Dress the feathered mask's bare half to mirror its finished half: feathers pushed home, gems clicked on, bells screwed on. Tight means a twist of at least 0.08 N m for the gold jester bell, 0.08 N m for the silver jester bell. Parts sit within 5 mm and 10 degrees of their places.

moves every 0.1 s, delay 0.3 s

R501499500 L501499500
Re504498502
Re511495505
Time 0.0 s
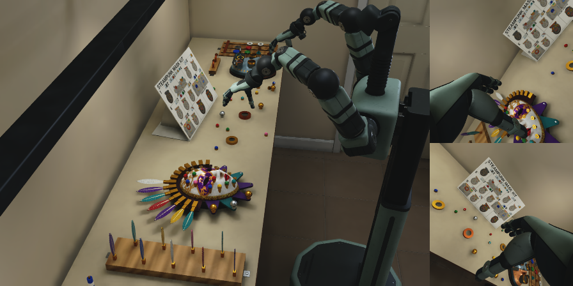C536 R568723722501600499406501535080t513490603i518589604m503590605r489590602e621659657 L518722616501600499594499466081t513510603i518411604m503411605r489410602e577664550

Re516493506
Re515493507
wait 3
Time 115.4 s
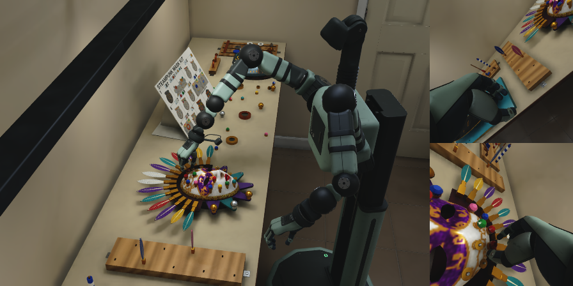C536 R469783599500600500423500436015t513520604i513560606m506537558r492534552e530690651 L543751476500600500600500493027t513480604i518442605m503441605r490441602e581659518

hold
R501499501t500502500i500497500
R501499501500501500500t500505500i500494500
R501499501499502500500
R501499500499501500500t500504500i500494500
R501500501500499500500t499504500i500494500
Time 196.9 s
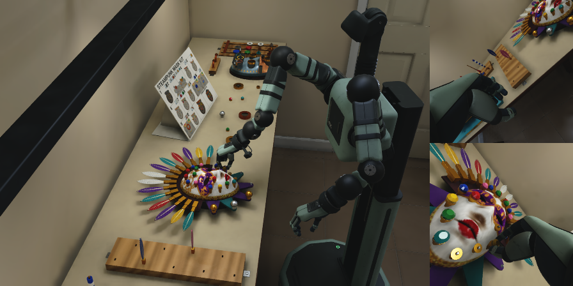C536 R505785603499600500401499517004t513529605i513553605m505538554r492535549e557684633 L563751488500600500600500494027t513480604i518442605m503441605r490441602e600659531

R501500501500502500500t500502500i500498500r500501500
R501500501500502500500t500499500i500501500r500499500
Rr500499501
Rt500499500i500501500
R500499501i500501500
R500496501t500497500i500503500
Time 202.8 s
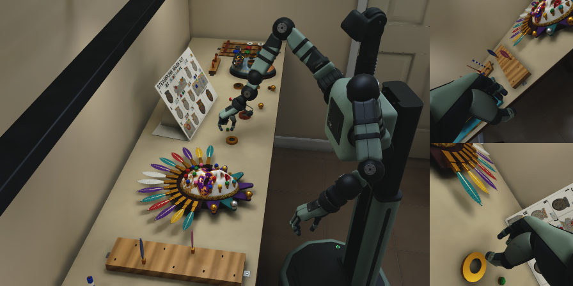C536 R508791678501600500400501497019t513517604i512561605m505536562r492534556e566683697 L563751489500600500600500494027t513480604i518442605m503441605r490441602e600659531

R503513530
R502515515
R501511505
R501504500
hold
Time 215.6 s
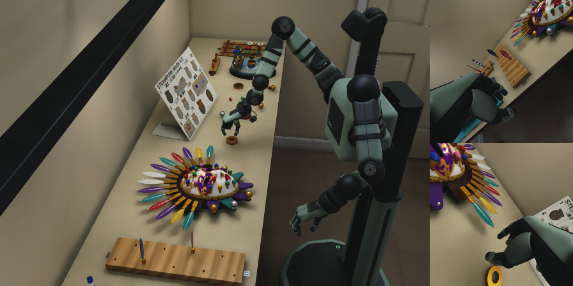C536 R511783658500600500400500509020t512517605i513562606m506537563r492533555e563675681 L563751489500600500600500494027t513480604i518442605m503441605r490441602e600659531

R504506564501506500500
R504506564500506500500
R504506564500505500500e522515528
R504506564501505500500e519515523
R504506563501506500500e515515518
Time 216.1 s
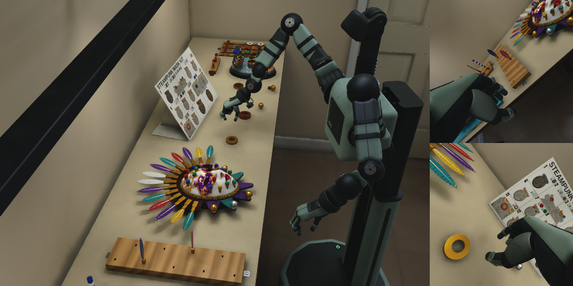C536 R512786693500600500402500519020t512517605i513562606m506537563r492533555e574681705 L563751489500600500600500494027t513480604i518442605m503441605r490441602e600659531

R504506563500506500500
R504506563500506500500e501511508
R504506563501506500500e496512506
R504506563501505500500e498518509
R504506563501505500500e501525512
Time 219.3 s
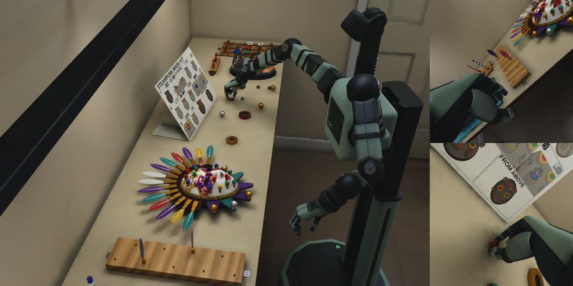C536 R514808771500600500409500542005t512526606i513552607m506537563r492533555e580717725 L563751489500600499600500494027t513480604i518442605m503441605r490441602e600659531

R501494498t501510498m500500497r500500498
R500486495r500500498
R500480490501499500500
R498480474500497500500m500500497r500500498
R497484458500496500500
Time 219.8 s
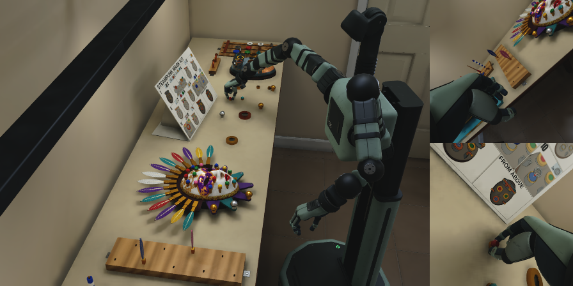C536 R514806770500600499409500542004t513527605i514551606m506537559r492534552e580716725 L563751489500600499600500494027t513480604i518442605m503441605r490441602e600659531

R495486446500495500500
R494488439500494500500i500491497m500501498r500501499e499472490
R494488437500493500500e498475489
R493488436500493500500e494478487
R493488436500494500500e491480485
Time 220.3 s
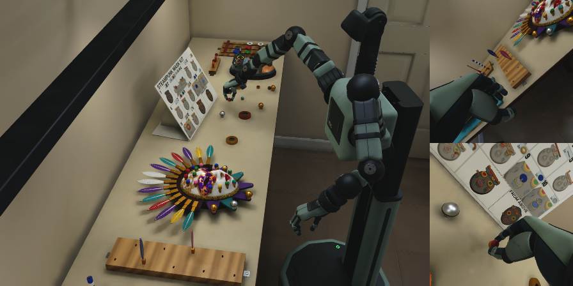C536 R512798751500600500407500536004t513527605i514551606m506537555r492534550e582702722 L563751489500600499600500494027t513480604i518442605m503441605r490441602e600659531

R494489436499494500500r500501499
R494489436499493500500
R494489437500493499500
R493488437500494499500
R493488436499494500500
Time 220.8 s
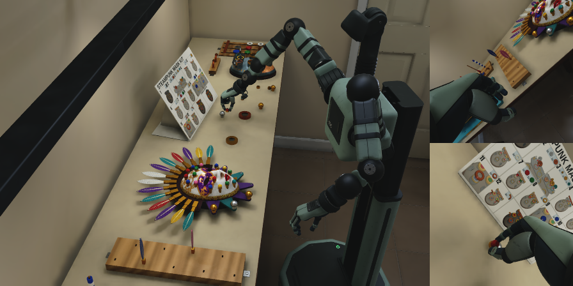C536 R509792717500600500403500524005t513527605i513551606m506538554r492535549e579690715 L563751489500600499600500494027t513480604i518442605m503441605r490441602e600659531

R494488436499493500500
R494488437499493500500e480489469
R494489437499494500500e480490465
R493489437500494500500e480491461
R493488437500493500500
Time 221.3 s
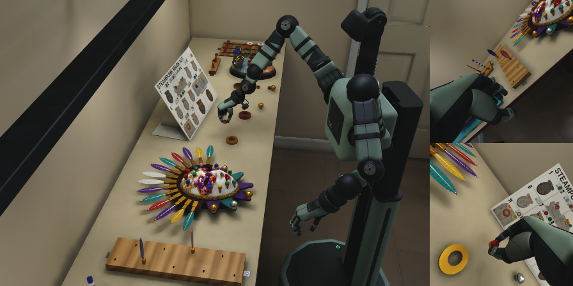C536 R506786683500600500401500512005t513527605i513551606m506538554r492536548e570682701 L563751489500600499600500494027t513480604i518442605m503441605r490441602e600659531

R494488437500493500500
R494488437499494500500
R494489438499494500500
R494488438500493501500
R494489438500493501500
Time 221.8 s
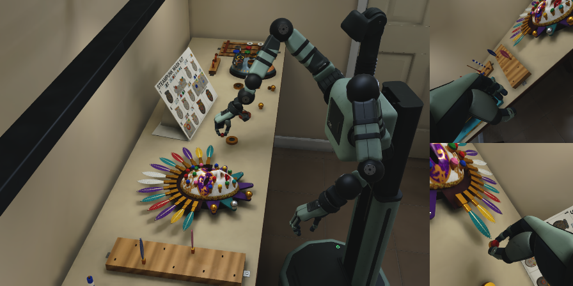C536 R503781650501600500400501500005t513527605i513551606m506538554r492536548e561677680 L563751489500600499600500494027t513480604i518442605m503441605r490441602e600659531

R494488438500494500500
R494489440500494500500
R495491446499494500500
R496494456499495500500
R497503472500497501500
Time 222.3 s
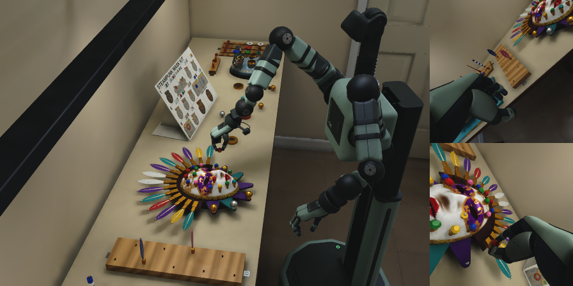C536 R500775616500600500401500488005t513527605i513551606m506538554r492536548e558675656 L563751489500600500600500494027t513480604i518442605m503441605r490441602e600659531

R499511487
R500509497
R500503501499500500500
hold
hold
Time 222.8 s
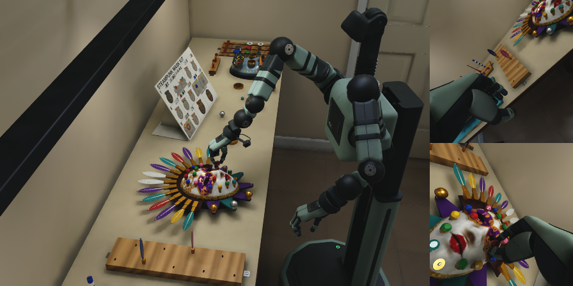C536 R498776598500600500402500483005t513527605i513551606m506538554r492536548e557679642 L563751488500600500600500494027t513480604i518442605m503441605r490441602e600659531

hold
hold
R501499502
R501499504
hold
hold
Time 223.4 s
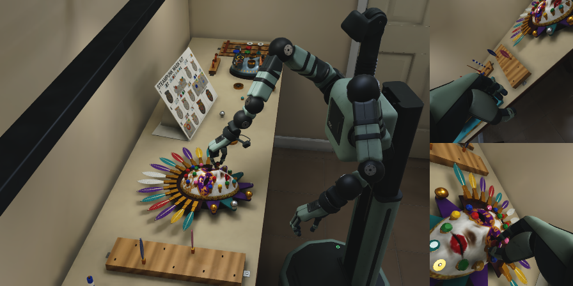C536 R498776598500600500402500482005t513527605i513551606m506538554r492536548e557680642 L563751488500600500600500494027t513480604i518442605m503441605r490441602e600659531

hold
hold
R501501501
R501503502
R501505502
R501505501
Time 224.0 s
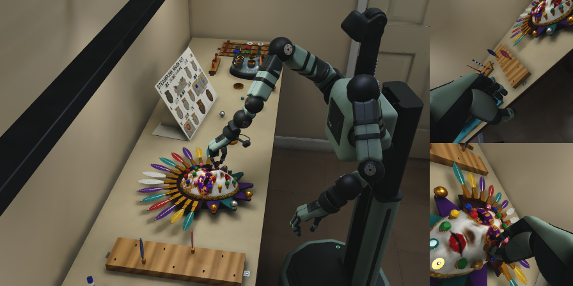C536 R498776599500600500402500482005t513527605i513551606m506538554r492536548e557680643 L563751488500600500600500494027t513480604i518442605m503441605r490441602e600659531

R501505501
R501504501
R501504501
R501504501
hold
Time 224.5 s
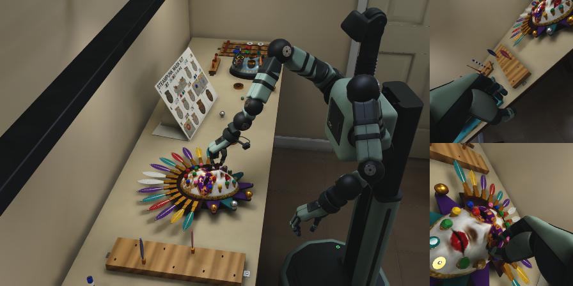C536 R498779599500600500402500482005t513527605i513551606m506538554r492536548e556681642 L563751489500600500600500494027t513480604i518442605m503441605r490441602e600659531

R501501501
hold
hold
R501500501500501500500t501509497i501493498
R501500501500502500500t500504499i500497499
Rt500499500i500501500
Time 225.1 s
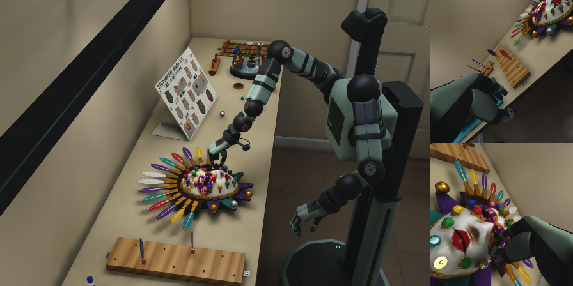C536 R498781599500600500402500483005t513527605i513551606m506538554r492536548e555682642 L563751489500600500600500494027t513480604i518442605m503441605r490441602e600659531

hold
Rt500499500
Rt500499500i500501500
Rt500497500i499502500
R502499501t500494500i499506500m500500501r500499501
R502495500t501493500i500507500m500500502r500499504
R501491500t500496500m500498504r500498505
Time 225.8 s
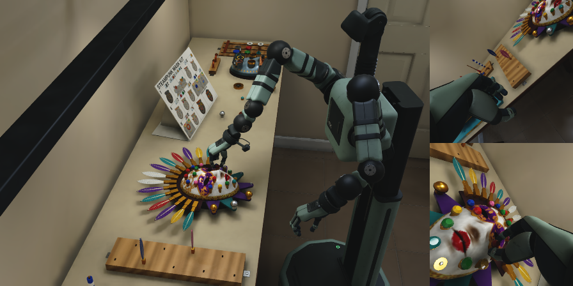C536 R498781599500600500401500484008t512525605i513553606m506538554r492536548e555683641 L563751489500600500600500494027t513480604i518442605m503441605r490441602e600659531

R501490501500499500500m500499503r500499505
R501491501501498500500m499500505r500499504
Rm499500505
R501498501
Rm500500502
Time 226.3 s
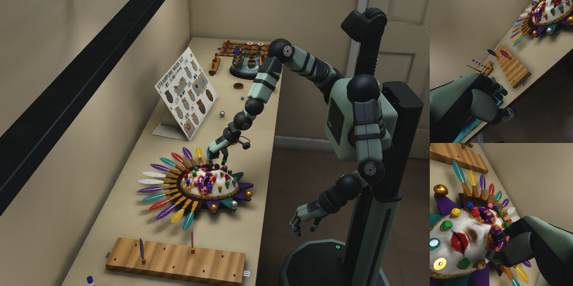C536 R498778599500600500401500483017t513519605i513560606m506537558r492534553e556681642 L563751488500600500600500494027t513480604i518442605m503441605r490441602e600659531

hold
Rt500504499i500496499
R501499501499501500500t500507499i500493499
R501499501499502500500
R501499502499501500500i500496500
R501500501t500503500i500496500
R501500501500499500500
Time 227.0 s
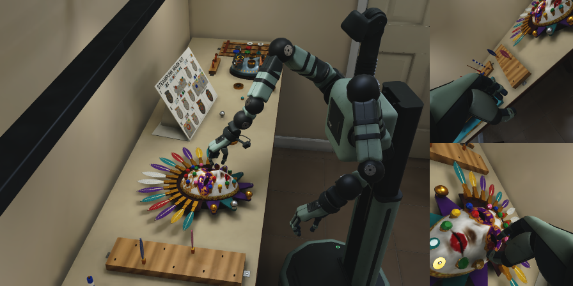C536 R498777599500600500401500483013t513521604i513557605m505537562r492533555e557680642 L563751489500600500600500494027t513480604i518442605m503441605r490441602e600659531

R501500501500498500500t500503500i500496500
Rt500504500i500496500
hold
R501501502t500500499i500499500
R501502501t500506498i501494498m500500499r500500499
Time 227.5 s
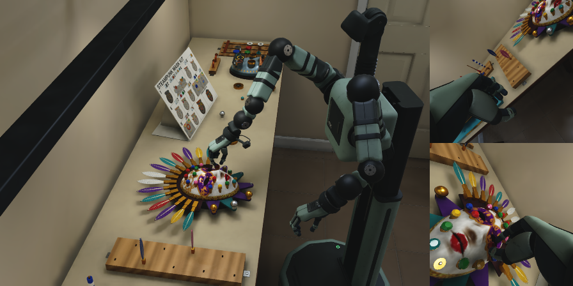C536 R498777599500600500402500483004t513527604i513551605m505537562r492533555e556680642 L563751488500600500600500494027t513480604i518442605m503441605r490441602e600659531

R501504501t500500501i500499500m500500501r500500501
R502505501t500501500i500498499m500500501r500501500
R503506501t501503499i501496498m500500499r500500499
R503508502t501505498i501494498m500500497r500500498
R503510502r500500498
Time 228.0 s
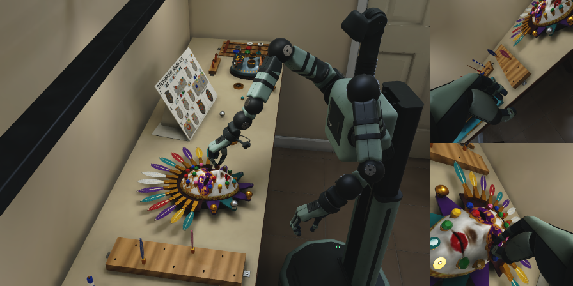C536 R498778599500600500402500482000t513531603i514547605m505537562r492533555e556681642 L563751489500600500600500494027t513480604i518442605m503441605r490441602e600659531

R504512502m500500497r500500498
R504513502r500501498
R500500501500500500500
R501500501500500499500
hold
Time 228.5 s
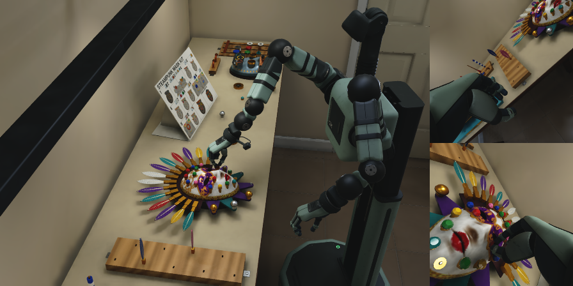C536 R498779599499600499402499482000t512531603i514547605m505537560r492534553e555682642 L563751489500600500600500494027t513480604i518442605m503441605r490441602e600659531

R502501501
hold
hold
R502498501501500499500i501496499
R503493502t500501500i500499500
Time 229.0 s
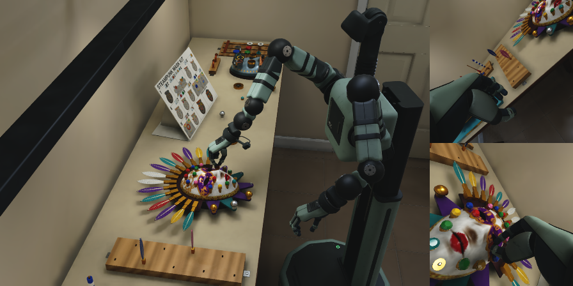C536 R498778599499600499402499483000t512531603i514546604m505537558r492535552e556681642 L563751489500600500600500494027t513480604i518442605m503441605r490441602e600659531

R503486504t500499500i500501500
R503482510t500495501i499506501m500500501r500500501
R506487525500501500500t500491501i499510501m500500502r500499502
R509497541500502500500t500488501i499513501m500499503r500499503
R511504552500503500500t500488501i499512501m500500502
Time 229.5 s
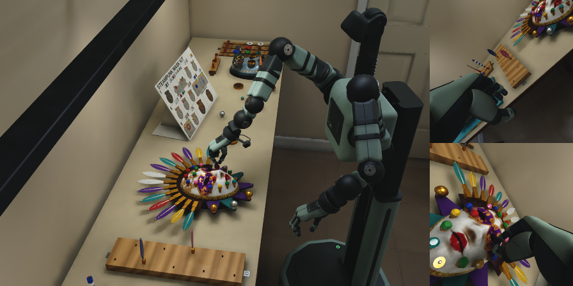C536 R498776600500600500402500483000t513533603i514545604m505537558r492535552e557679643 L563751488500600500600500494027t513480604i518442605m503441605r490441602e600659531

R512507558500504500500i499508500m500500502r500500502
R512507561500504500500
R513507560500503500500
R513507560500503500500i500501500
R514508561500504500500
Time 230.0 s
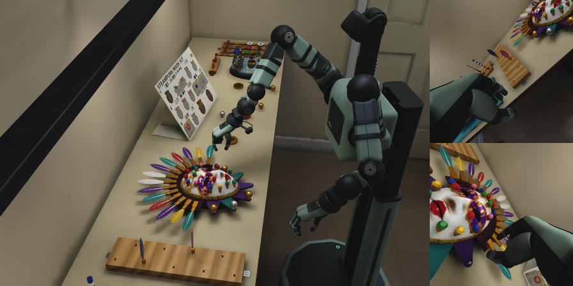C536 R502774621500600500401500487016t513519604i513560606m505537561r492534555e560674658 L563751489500600500600500494027t513480604i518442605m503441605r490441602e600659531

R513508561500504500500e514506549
R513507560500503500500e517509549
R513507560501503500500e521510547
R513507560501504500500
R513508560500504500500
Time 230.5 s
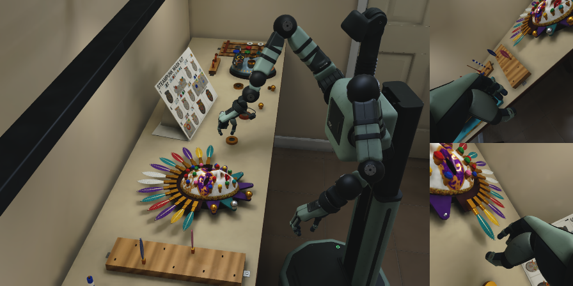C536 R508778653500600500400500493019t513517605i513561605m505537562r492534555e565674683 L563751489500600500600500494027t513480604i518442605m503441605r490441602e600659531

R513507560500503500500
R513507560501503499500
R513508559501503500500e522508519
R513508559501504500500e509500504
R513507559501504500500e496494493
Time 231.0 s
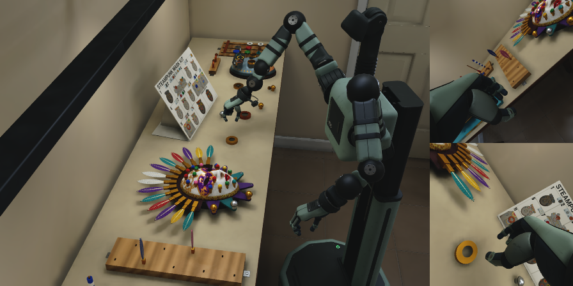C536 R513783685500600500400500499019t513517605i513561605m505537562r492534555e579680707 L563751489500600500600500494027t513480604i518442605m503441605r490441602e600659531

R513506559501503500500e487497490
R514507559500503500500e488505498
R514507559500504500500
R514507559500504500500
R514507559500503500500
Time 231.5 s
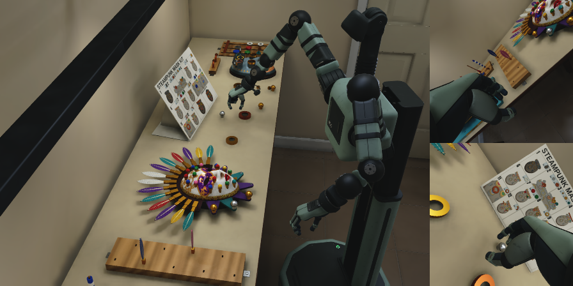C536 R519787717500600501400500505019t513517605i513561605m505537562r492534555e582680710 L563751489500600500600500494027t513480604i518442605m503441605r490441602e600659531

R513507559501503500500
R513507558501504500500
R513507555501504500500
R511507548500503500500
R509509540500502500500
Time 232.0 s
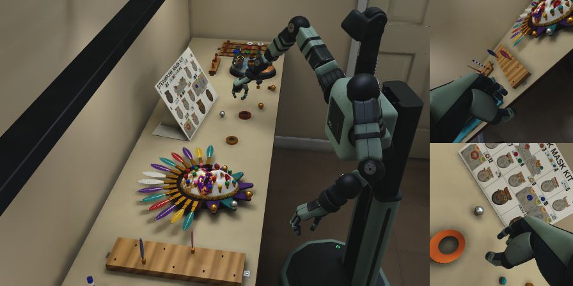C536 R525791749501600500401501512019t513517605i513561605m505537562r492534555e584690718 L563751489500600499600500494027t513480604i518442605m503441605r490441602e600659531

R506511525
R504513511501501501500
R502508503
hold
R500498499
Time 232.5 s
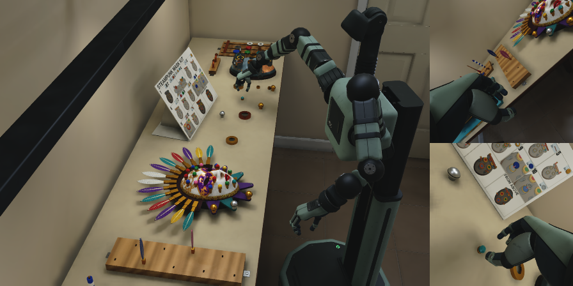C536 R529796772501600500401501516019t513517605i513561605m505537562r492534555e588707726 L563751489500600499600500494027t513480604i518442605m503441605r490441602e600659531

hold
R501500499t500502500i500498500
R500509497t500506500i500495500
R499518496i500495500
R500520497t500505500i500495500
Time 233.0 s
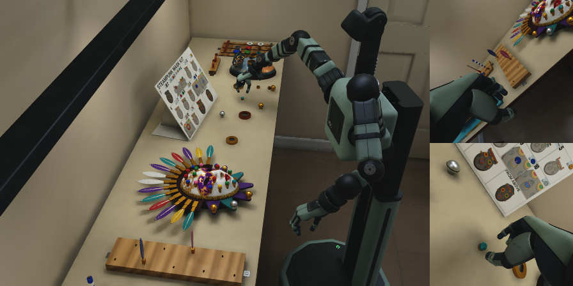C536 R529799773501600501401501517019t513517605i513561605m505537562r492534555e589709727 L563751489500600499600500494027t513480604i518442605m503441605r490441602e600659531

R500516498t500505500i500495500
R501509499t500504500i500495500
Rt500504500i500494500
Rt500505500i501494500
Rt500502499i500498499
